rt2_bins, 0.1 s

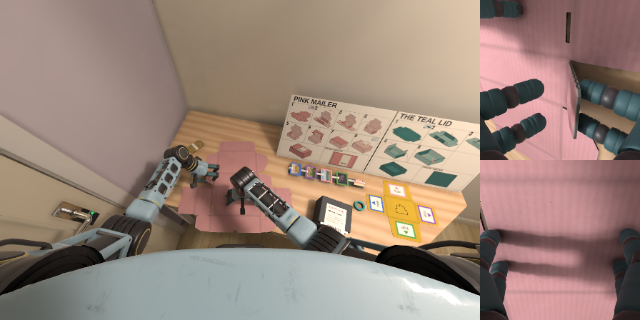R 355 -10 15, 1 0 -100, 0 100 0, 112, tips 18 -66 131, 19 66 131, -19 66 131, -19 -66 131. L 452 127 34, 0 -47 -88, 1 88 -47, 25, tips 19 21 109, 19 -21 109, -19 -21 109, -19 21 109. Base. Head 0 60. Camera 117 0 775, 50 0 -87, 0 -100 0

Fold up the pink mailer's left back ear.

0 128 128 128 128 128 128 1 128 128 128 128 128 128 128 128 128 128 128 128 128 117 126 122 128 128 198 128 128 129 128 128 128 128 128 128 128 128 128 128 128 128 128 128
